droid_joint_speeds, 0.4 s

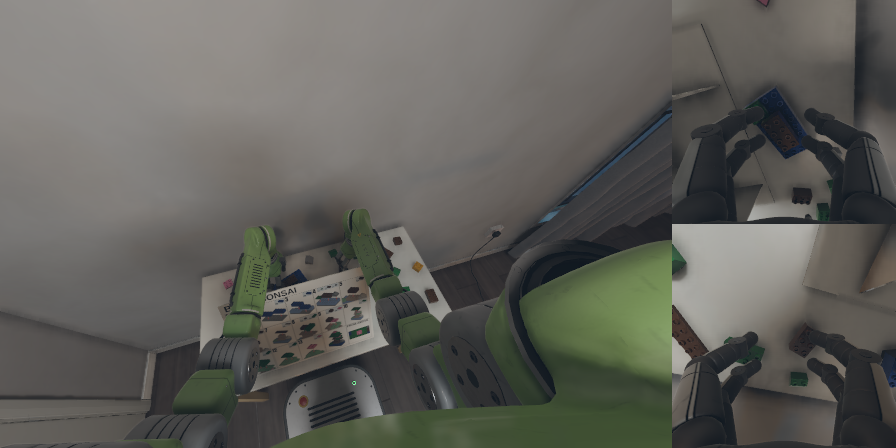R joints 1 -1 34 55 147 106 39, 506 -206 67, 0 1 -100, -27 96 1, 57, tips 19 -36 147, 18 36 147, -18 36 147, -18 -36 147. L joints -15 6 27 58 144 111 -34, 513 78 85, 1 0 -100, 97 -24 1, 44, tips 18 30 146, 18 -30 146, -18 -30 146, -18 30 146. Torso joints 830. Base. Camera 104 -21 907, 57 -17 -81, -29 -96 0

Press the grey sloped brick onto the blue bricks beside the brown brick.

[0.02, 0.00, 0.00, 0.00, 0.01, -0.01, -0.01, 0.55, 0.000, 0.000, 0.000, 0.000, 0.000, 0.000, 0.000, 0.000, 0.000, 0.000, 0.000, 0.000, -0.01, 0.01, -0.01, -0.01, 0.00, 0.00, 0.01, 0.65, 0.000, 0.000, 0.000, 0.000, 0.000, 0.000, 0.000, 0.000, 0.000, 0.000, 0.000, 0.000, 0.000, 0.000, -0.019, -0.049]
